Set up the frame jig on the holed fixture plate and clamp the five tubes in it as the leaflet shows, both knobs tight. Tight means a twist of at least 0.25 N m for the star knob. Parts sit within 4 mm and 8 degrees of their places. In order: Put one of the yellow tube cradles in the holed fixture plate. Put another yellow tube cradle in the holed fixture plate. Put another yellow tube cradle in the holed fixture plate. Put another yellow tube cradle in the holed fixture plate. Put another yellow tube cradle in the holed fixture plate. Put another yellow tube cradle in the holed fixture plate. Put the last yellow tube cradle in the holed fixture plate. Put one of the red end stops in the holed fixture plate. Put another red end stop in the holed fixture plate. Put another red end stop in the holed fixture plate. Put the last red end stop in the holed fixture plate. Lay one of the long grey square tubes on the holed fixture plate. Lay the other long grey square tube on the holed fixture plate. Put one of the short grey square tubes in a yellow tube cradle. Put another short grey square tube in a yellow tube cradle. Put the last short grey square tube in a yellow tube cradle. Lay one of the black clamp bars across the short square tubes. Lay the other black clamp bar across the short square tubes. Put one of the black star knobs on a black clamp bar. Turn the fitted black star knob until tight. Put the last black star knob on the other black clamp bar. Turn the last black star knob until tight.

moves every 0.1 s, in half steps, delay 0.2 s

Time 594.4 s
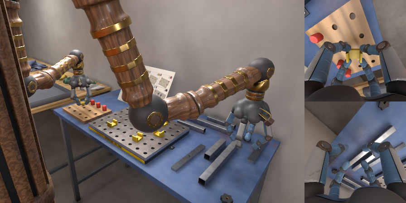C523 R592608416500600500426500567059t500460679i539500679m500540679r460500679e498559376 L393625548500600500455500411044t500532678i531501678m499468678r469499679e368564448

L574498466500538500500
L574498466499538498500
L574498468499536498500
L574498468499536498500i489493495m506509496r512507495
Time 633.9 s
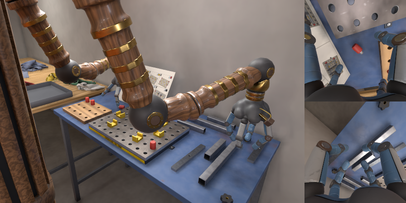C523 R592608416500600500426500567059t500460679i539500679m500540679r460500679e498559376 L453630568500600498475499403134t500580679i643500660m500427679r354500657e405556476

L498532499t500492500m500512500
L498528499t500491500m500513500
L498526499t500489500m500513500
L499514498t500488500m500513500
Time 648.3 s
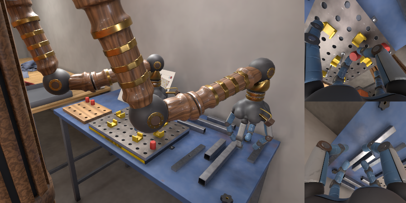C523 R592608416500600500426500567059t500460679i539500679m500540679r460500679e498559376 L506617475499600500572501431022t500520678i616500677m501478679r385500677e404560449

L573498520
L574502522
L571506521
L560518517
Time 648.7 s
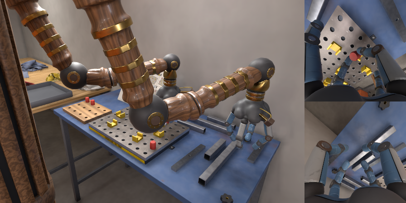C523 R592608416500600500426500567059t500460679i539500679m500540679r460500679e498559376 L524617478499600500572501431022t500520678i616500677m501478679r385500677e422553448

L544530511
L520534507
L503528503
L496514501
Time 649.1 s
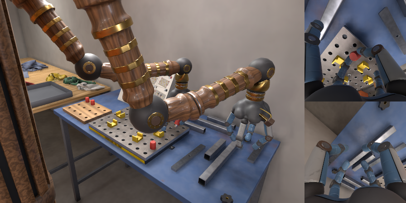C523 R592609416500600500426500567059t500460679i539500679m500540679r460500679e497559376 L537623481498600500572501431022t500520678i616500677m501478679r385500677e437545451

L494502500m499515492
L496498499
hold
L499500502m499513493
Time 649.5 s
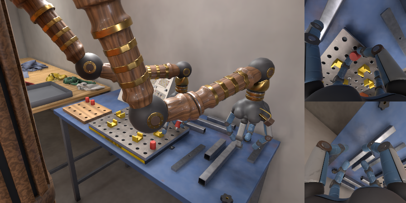C523 R592608416500600500426500567059t500460679i539500679m500540679r460500679e497559376 L537626482499600500572500431022t500520678i616500677m501478679r385500677e437545451

L507506513
L516510521t500492496m500512494
L512510515
L501510504
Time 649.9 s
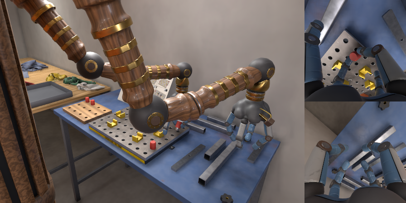C523 R592608416500600500426500567059t500460679i539500679m500540679r460500679e497559376 L538627483499600500572500431022t500520678i616500677m500478679r385500677e438544452

L495508497
L493506496
L493500496
L493498496
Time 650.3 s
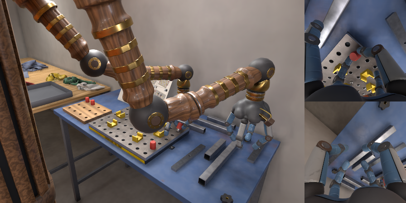C523 R592608416500600500426500567059t500460679i539500679m500540679r460500679e497559376 L540630485499600500572500431023t500520678i616500677m500478679r385500677e441542453

L492498494
L490498492
L487500491t500493496m499511494
L487502491
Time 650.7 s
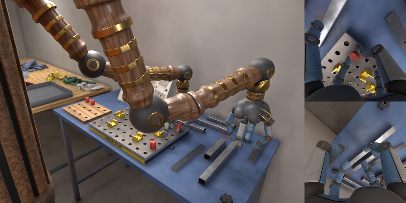C523 R592608416500600500426500567059t500460679i539500679m500540679r460500679e497559376 L539630484500600500572500431022t500520678i616500677m501478679r385500677e440543453

L487504491
L490506492t500493497m496511495
L490508494
L493512496
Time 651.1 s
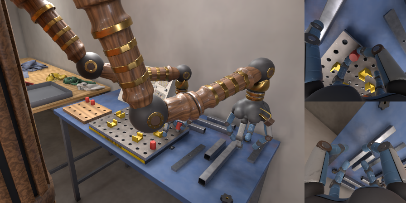C523 R592608416500600500426500567059t500460679i539500679m500540679r460500679e497559376 L538630482500600500572500431022t500520678i616500677m502478678r385500677e438544452

L496512499
L496510501500500500500
L496508499
L493506498
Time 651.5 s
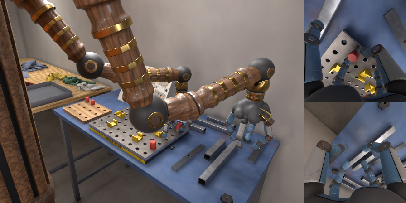C523 R592608416500600500426500567059t500460679i539500679m500540679r460500679e497559376 L538631482500600500572500431022t500520678i616500677m501478679r385500677e438544452

hold
hold
L493502498
L494498500498500501500
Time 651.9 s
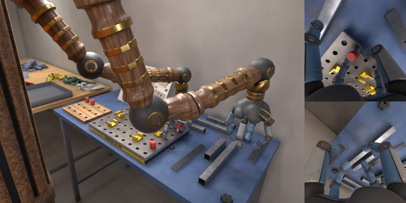C523 R592608416500600500426500567059t500460679i539500679m500540679r460500679e497559376 L538632482500600501572500431022t500520678i616500677m501478679r385500677e438544452

L497490503
L500482506
L505472513
L508468525m501512494
